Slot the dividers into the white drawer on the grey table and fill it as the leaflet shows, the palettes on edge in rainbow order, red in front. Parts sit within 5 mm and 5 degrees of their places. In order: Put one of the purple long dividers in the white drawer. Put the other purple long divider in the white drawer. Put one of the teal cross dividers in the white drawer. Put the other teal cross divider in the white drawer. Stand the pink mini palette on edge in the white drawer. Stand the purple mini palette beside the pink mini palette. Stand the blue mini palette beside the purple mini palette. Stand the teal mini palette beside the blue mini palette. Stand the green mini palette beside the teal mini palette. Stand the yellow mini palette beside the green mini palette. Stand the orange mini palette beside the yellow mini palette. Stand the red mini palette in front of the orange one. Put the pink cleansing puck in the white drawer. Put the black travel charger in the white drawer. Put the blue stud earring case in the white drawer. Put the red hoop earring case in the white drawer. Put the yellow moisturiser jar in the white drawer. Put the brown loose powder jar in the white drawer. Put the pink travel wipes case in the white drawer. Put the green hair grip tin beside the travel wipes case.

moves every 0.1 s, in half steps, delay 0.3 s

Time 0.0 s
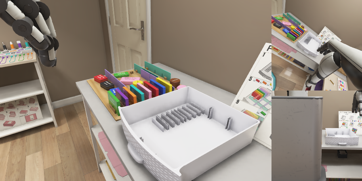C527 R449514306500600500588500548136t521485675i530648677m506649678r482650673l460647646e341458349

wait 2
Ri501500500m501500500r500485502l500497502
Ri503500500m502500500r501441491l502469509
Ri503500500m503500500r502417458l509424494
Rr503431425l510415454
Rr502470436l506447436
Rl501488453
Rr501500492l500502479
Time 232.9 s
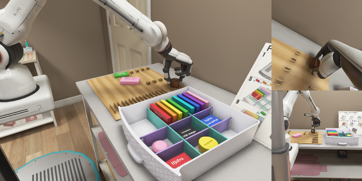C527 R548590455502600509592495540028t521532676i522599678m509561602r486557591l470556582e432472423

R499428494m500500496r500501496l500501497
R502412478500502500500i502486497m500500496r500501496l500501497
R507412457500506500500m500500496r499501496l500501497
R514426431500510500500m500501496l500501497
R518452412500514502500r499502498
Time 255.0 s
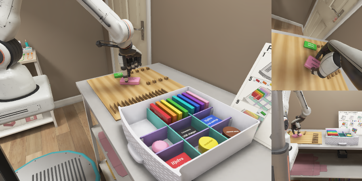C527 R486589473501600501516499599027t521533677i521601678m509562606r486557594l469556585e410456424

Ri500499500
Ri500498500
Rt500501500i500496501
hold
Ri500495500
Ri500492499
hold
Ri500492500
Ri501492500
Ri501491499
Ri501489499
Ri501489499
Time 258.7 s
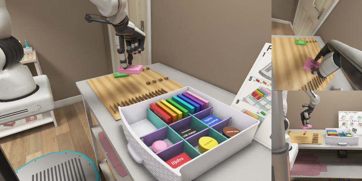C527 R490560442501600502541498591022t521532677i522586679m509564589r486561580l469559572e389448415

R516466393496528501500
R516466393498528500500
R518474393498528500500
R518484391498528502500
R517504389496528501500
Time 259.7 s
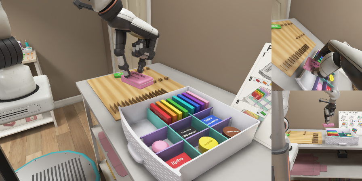C527 R500550384501600501581498559022t521532677i522586678m509564589r486561580l469559572e390449405

R501600484496504497500
R499592494
R500564500
R500540502
R498516502
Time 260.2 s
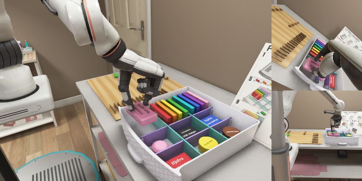C527 R502574371501600501587499549022t521532677i522586678m509564589r486561580l469559572e402455396

hold
hold
hold
hold
hold
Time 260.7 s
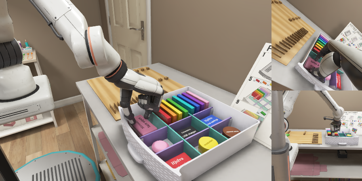C527 R502585371501600500587499549022t521532677i522586678m509564589r486561580l469559572e406457393

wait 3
R499498504
hold
R498498502
hold
hold
R505506503502502502500
R511516506502504502500
R509520504
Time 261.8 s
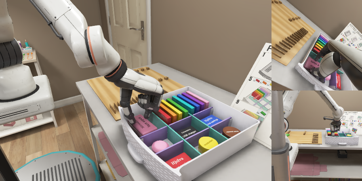C527 R502585371502600500587499549022t521532677i522586678m509564589r486561580l469559572e406457394

R504516503500502500500
R500510502
hold
hold
R496498501
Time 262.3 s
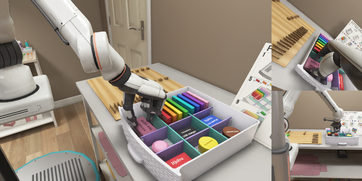C527 R504589372500600501588500547022t521532677i522586678m509564589r486561580l469559572e409459392

R494498499t501514497i501491496m500500503r500499502l501499502
R493498496t501507499i500503499m500499506r500495505l501499505
R493498496t500503500i499511500m500496511r500497512l502496508
R492498498i499511500m499499512r500498510l501497509
R492498498i499509500
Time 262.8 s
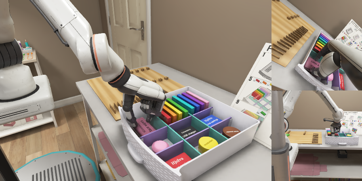C527 R504589372500600501588499547021t521533677i522587678m509564591r486560581l469559574e409459392

Rt500499500i500503500m500501505r500500503
Rr500500502l500500502
hold
R500496502
R500486502
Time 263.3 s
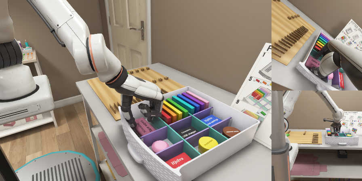C527 R502589371500600501588499547024t521535677i521598678m509562605r486557593l470555584e408458392

R498474500
R498458500
R498448500
R500454502
R498468502
R498486502
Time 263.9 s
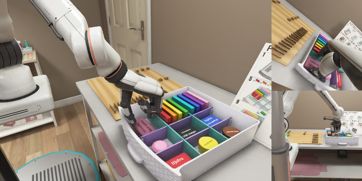C527 R502584371500600501588499547024t521535677i522598678m509561605r486557594l470555585e406457394

hold
hold
R500498500
hold
hold
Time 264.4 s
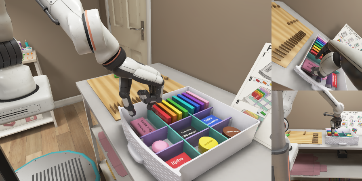C527 R502577371500600501588499547024t521535677i522598678m509561605r486557594l470555585e402455396

hold
R498486502t500502500i500499500
R497474505500498500500t500506499i500495499m500500499r500500499l500501499
R492466527500492500500t500503500i500498500m499500500r499500500l501500500
R485470554500484500500t500503499i500497499r500500499
R478484585500476500500t501507499i501493499m500500497r500500497l501500498
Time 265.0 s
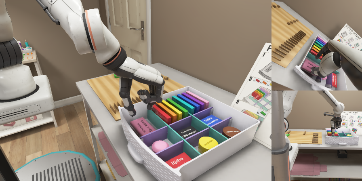C527 R502576371500600501588499547023t521535677i522598678m509561605r486557594l470555585e402455396

R471502608500468500500t501500500i500499500m500501501r501500500l500501500
R469510622500464500500t500504499i500496499m500501499r500500499l500501499
R468510624502464500500t499496501i499502501m500500502r500500502l500500501
R465510628502462500500
R466510626502462500500i499502501
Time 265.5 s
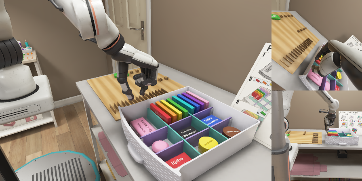C527 R498571389501600500578499562013t522543676i522592677m509561603r486557592l470556583e397451403

R467510628504462501500
R468510626504464501500t500499500
R468510624504464501500
R466510626502462500500
R468510624502462500500
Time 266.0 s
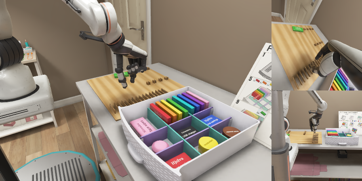C527 R490574423501600499552500586017t521539677i522595678m509561605r486557594l470556584e394450411

R468510626504464499500
R468510624504464499500
R469510622504464501500
R468510624504464501500
R469510618504464501500
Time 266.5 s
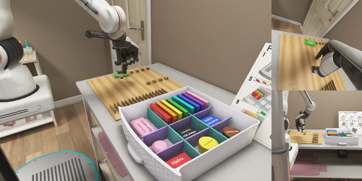C527 R481577458501600499519500598018t521539677i521595678m509561605r486557594l470556584e397450419

R475508599504470501500
R479506581504476501500
R486504556504484499500
R491502533504490499500
R495500515
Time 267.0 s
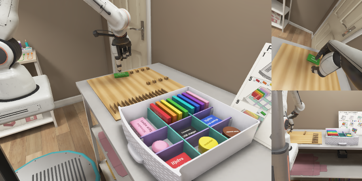C527 R473580490501600499486501599018t521539677i521595678m509561605r486557594l470556584e405454429

hold
hold
hold
hold
hold
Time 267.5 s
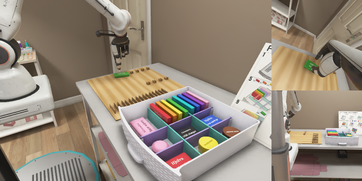C527 R471581499501600501477499597018t521539677i521595678m509561605r486557594l470556584e407456433

hold
hold
R500498498
R501498496
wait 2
R498498498
hold
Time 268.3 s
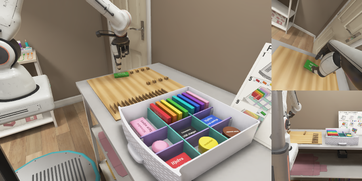C527 R471581499501600501477499597018t521539677i521595678m509561605r486557594l470556584e407456433

R498500498
R498510498m499501501
R498524500
R498536500
R500540500500502502500i501500500
R500534500
R500524498
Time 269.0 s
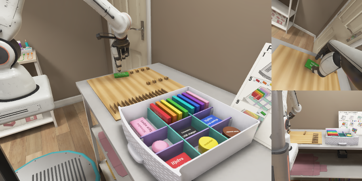C527 R471584499501600501477499597018t521539677i522595678m508562605r486557594l470556584e408457434

R498512498
hold
Ri499499500
hold
Rt501502499i500498499
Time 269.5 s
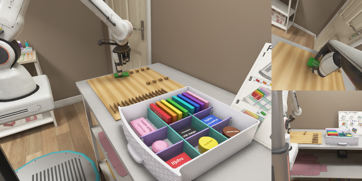C527 R472591499500600501478499598019t521538677i523595678m508562606r486557594l470556584e413459436

Rt501507499i501493499m500500497r500500498l500500498
Rm500500495r500500496l500501497
Ri500494499m501500495r500500496l501501496
Rm501500496r500501496
Rt501507498i500494498m500500497l500500498
Rt501507498i500493498m500500497r500501497l500500498
Rt500507499i500494499m500500496r499501497l500501497
Rt500506499i500494499r499501497
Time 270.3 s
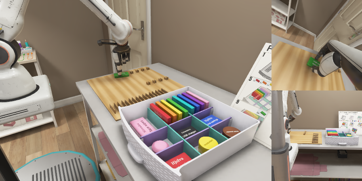C527 R472591499500600501478499598015t521541676i522592678m509562600r486557589l470557580e413459435

Ri501493499m500500497r500501497l500501497
Rt501507498i501492498m500501497r500501497
Rt501508498i501491498m500501497r500501497l501501498
Rt501509498i501490497m500501497r500501497l501501498
Rt501510497m500500497r500502498l500501498
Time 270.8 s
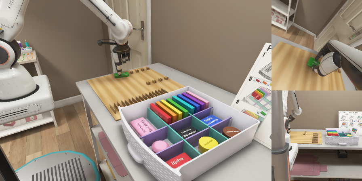C527 R471591499500600501478499598010t521545676i522589677m509562595r486559585l469558577e412459435

R498504498
R499494496m500500498r499501498l500500499
R500482490500502500500
R505474464500510500500
R513470435500518500500
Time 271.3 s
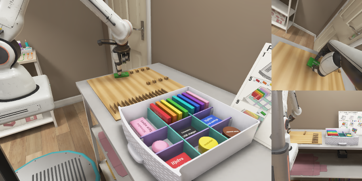C527 R471591499500600501478499598010t522545675i522589677m509563590r486561581l469559573e412459435

R521472408500526500500
R527472389500532500500
R529472379500534500500
R527472379498534500500
R527472381498534502500
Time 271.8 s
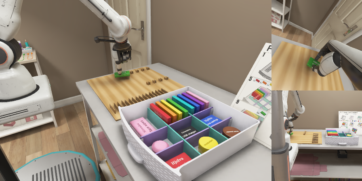C527 R474585486500600501490499600010t522545675i522589677m509564589r485561580l469559573e407455428

R529472377498536502500
R529472377498536502500
R529472377496536501500
R531472378496534501500
R531472380496534501500
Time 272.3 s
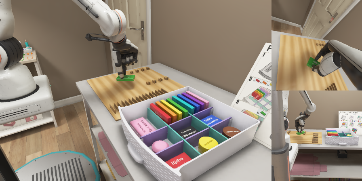C527 R482578453500600503524497597010t522545675i522589677m509564589r485561580l469559573e398451417

R530470375496536501500
R529472379496534499500
R531472380496534499500
R531472380498536502500
R531472382498534502500
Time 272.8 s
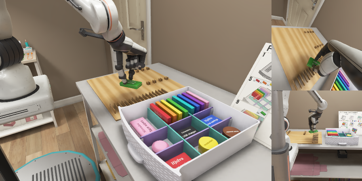C527 R491570419500600502555498584010t522545675i522589677m509564589r485561580l469559573e394449410

R531476378496534499500
R528502385496534499500
R524530403498530500500
R515560438496518499500
R507572475496508499500
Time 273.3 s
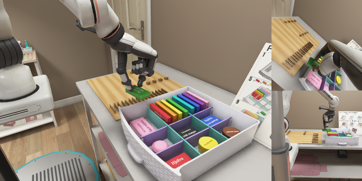C527 R499563385500600502579498561010t522545675i522589677m509564589r485561580l469559573e395451403

R500560498
R499538504
R499516504
R500504502
hold
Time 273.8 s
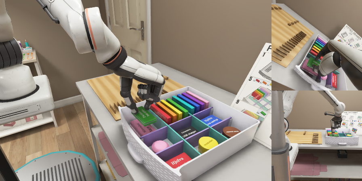C527 R502577371500600502588499548010t522545675i522589677m509564589r485561580l469559573e403455395

hold
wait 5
R497498504
hold
hold
hold
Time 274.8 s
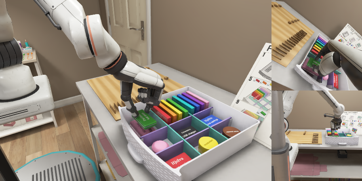C527 R502579371500600501588499548010t522545675i522589677m509564589r485561580l469559573e404456395

R500506502
R497512504
R495518503
R496520501
R498518502
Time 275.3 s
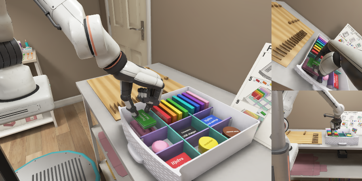C527 R502579371500600501588499548010t522545675i522589677m509564589r485561580l469559573e404456395

R500512502
hold
hold
hold
hold
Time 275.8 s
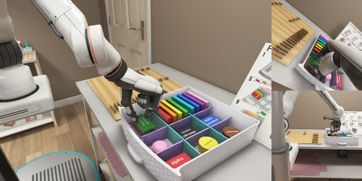C527 R502585372500600501588499548010t522545675i522589677m509564589r485561580l469559573e406457393

hold
R498496500t501506499i501493498m500500503r500499502l501499502
Rt500499500i500501500m500500506r500499505l501497508
R498498502t500494501i500505501m500497511r501496510l501498506
Rt499493501i499506501m499499512r500498510l501498509
R498496502t500494501
R498486500t500498500m499501505r500500503
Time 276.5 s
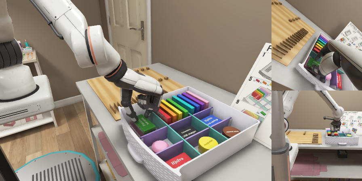C527 R502585371500600501588499548010t522545676i522589677m509563592r486560582l469557575e406457393

R498476500m500500503r500500502
R500458500
R500446502
R498452502
R498470502
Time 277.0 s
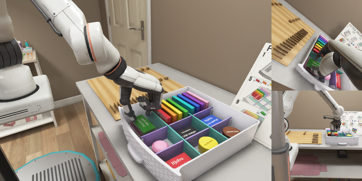C527 R502582371500600501588499548019t521538676i522595678m509562605r486557593l470555584e405456394

R498486500
hold
hold
hold
hold
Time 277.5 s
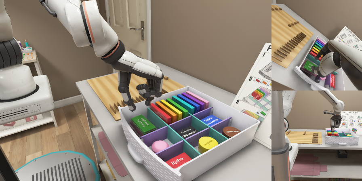C527 R502572371500600501588499548019t521538676i521595678m509561605r486557594l470555584e400454397

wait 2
R502494492t500494501i500505500
R504488480t500488501i500511500
R506478462t500484500i500515500
R507468446t500482500i500517500
R512460433t500482500i500517500
R514454421t500482500i500517500
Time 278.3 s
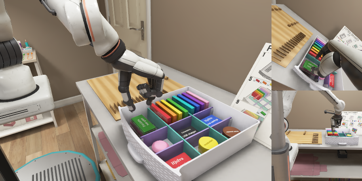C527 R502571369500600501588499548027t521533677i522600678m509562606r486557594l470555584e401454396

R515454417t500483500i500517500
R514454421t500483500i500517500
R513460429t500483499i500516499
R511466439t500486498i500513498
R507476458
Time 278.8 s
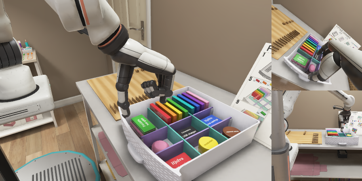C527 R506560350500600501588499548070t521504677i522629679m509562606r486557594l470555584e404458389

R503482476498500500500i500503499
R502490492
hold
hold
hold
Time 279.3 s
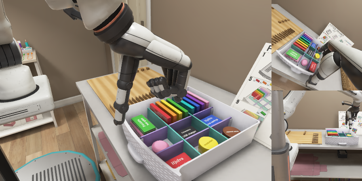C527 R508552335500600501588499548098t521485675i521646677m509562606r486557594l470555584e408462382

hold
hold
hold
hold
hold
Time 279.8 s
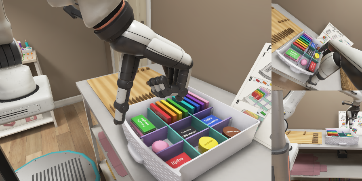C527 R508552335500600501588499548099t521485675i521648676m509562606r486557594l470555584e408463381

hold
hold
hold
hold
hold
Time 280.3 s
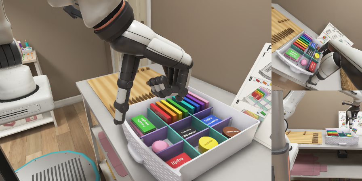C527 R509552335500600501588499548099t521485675i521648676m509562606r486557594l470555584e408462382

done
